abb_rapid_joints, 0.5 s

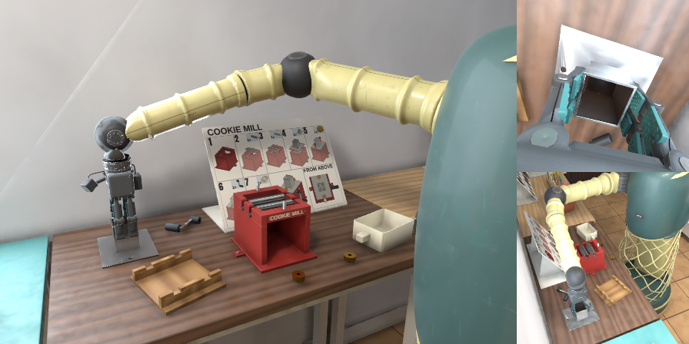R joints 101 14 68 75 106 74 -2, 861 57 59, 0 1 -100, 86 -52 0, 56. Torso joints 583. Base. Camera 116 598 469, 52 -80 -30, -84 -54 -1
MoveAbsJ [100.6,14.0,67.9,75.1,105.5,73.8,-2.0], vmax, fine, tool0;
g_MoveTo 55.7;
Set_torso [583.0];
Set_base [0.0,0.0,0.0];

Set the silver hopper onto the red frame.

MoveAbsJ [104.5,17.8,69.8,81.4,106.4,76.5,0.5], vmax, fine, tool0;
g_MoveTo 45.8;
Set_torso [583.9];
Set_base [0.1,0.0,0.0];
